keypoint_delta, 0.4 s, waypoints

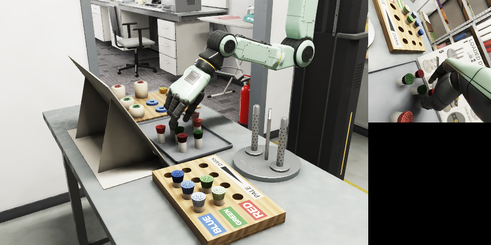R -22 420 994, -31 93 20, -59 -2 -81, 27, tips 20 24 149, 19 88 150, 8 53 89, -13 49 80. Camera 504, -1 40 92, 100 2 0

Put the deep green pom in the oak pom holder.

R499512499495500496502500505t500505500i500495500m500500500r500500499
